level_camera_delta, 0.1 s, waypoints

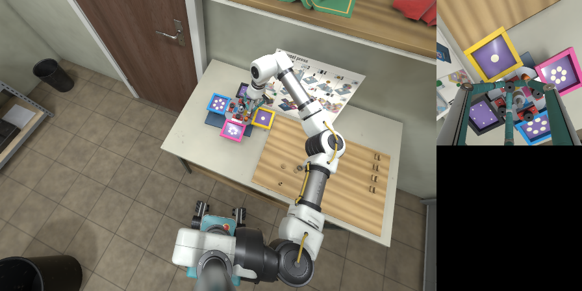R 162 853 523, -1 100 0, -99 -1 -16, 21, tips 0 -16 198, 16 9 199, -13 7 199. Base. Camera 959, 0 93 36, 100 0 0

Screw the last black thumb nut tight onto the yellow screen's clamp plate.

R502500500500602500485t501508498i485494495m511494496 B500500500
